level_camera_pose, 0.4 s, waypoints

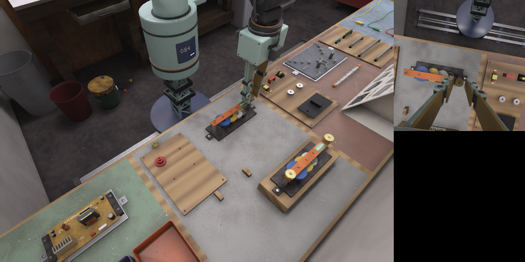R 173 556 593, 0 100 0, 75 0 66, 37. Camera 648, -3 79 61, 100 4 0
R543639398500600500575500566037

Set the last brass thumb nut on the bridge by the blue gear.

R542634398502600497565501576037
